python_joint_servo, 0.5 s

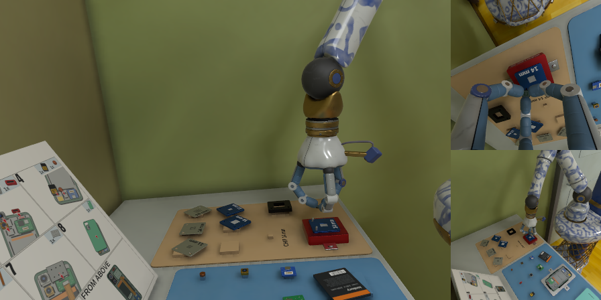R joints 54 33 52 132 -51 33 -7, 406 -55 853, 5 0 -100, 72 69 4, 10, tips 0 -13 133, 11 7 133, -12 7 132. Torso joints 522. Camera 442 579 1126, 22 -95 -21, -97 -20 -11
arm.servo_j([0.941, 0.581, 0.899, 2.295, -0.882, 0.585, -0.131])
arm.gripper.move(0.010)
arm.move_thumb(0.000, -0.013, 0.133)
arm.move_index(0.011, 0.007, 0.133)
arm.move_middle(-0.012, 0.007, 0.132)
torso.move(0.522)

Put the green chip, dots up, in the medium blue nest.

arm.servo_j([0.935, 0.699, 0.945, 2.270, -0.978, 0.671, -0.428])
arm.gripper.move(0.000)
arm.move_thumb(0.000, -0.012, 0.132)
arm.move_index(0.008, 0.005, 0.130)
arm.move_middle(-0.009, 0.005, 0.130)
